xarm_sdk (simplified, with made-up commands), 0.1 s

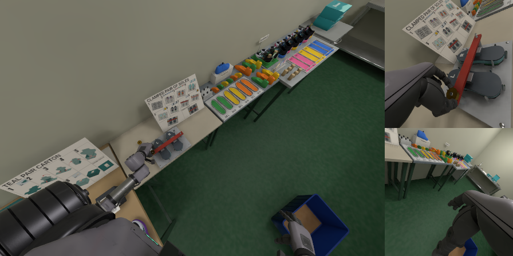R 296 -373 251, 0 0 -100, 100 0 0, 96, tips 15 -12 123, 26 105 124, 5 106 125, -16 106 122, -40 102 103. L 266 392 93, 0 0 -100, -86 -51 0, 12, tips 16 -28 124, 22 -65 125, 5 -44 64, -12 -41 57, -27 -38 53. Base. Head 32 64. Camera 212 33 949, 37 23 -90, 53 -85 0
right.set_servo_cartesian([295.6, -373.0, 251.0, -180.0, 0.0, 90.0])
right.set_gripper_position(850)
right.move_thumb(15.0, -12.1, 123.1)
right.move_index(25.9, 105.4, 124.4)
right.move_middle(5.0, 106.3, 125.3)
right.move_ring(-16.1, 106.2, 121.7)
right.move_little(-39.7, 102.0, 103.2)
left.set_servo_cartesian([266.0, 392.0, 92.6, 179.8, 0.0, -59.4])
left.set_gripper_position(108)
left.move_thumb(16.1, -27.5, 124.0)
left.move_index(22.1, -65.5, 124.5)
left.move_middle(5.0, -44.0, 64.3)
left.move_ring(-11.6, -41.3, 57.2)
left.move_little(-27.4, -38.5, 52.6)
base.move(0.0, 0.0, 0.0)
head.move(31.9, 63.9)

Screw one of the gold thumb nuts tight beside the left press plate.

right.set_servo_cartesian([296.1, -372.8, 251.0, -180.0, 0.0, 90.0])
right.move_thumb(15.0, -12.0, 123.1)
left.set_servo_cartesian([267.8, 393.2, 92.6, 180.3, 0.1, -63.9])
left.set_gripper_position(0)
left.move_thumb(20.8, -69.3, 103.7)
left.move_index(19.1, -26.5, 102.6)
left.move_middle(5.0, -44.0, 63.0)
left.move_ring(-11.5, -41.9, 56.1)
left.move_little(-27.1, -38.5, 52.7)
